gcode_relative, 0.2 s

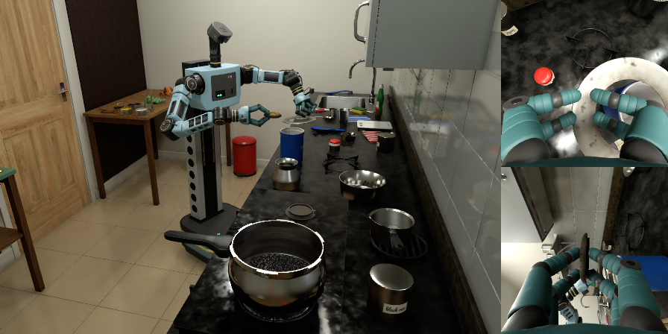R 592 -182 280, 70 71 0, 0 0 -100, 6, tips 18 -11 130, 19 12 129, -19 11 129, -19 -11 130. L 621 136 212, 56 1 -83, 1 -100 0, 9, tips 18 14 106, 19 -11 105, -19 -18 108, -19 19 109. Base. Camera 1709 -1500 735, -63 68 -38, 74 68 -1

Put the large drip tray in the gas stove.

T1 G91 G1 X0.4 Y0.2 Z-0.2 A0.0 B0.0 C0.0 S0.0
T2 G91 G1 X0.3 Y0.2 Z-0.2 A0.0 B0.0 C0.0 S8.7
M100 (base) 3.4 -8.4 0.3
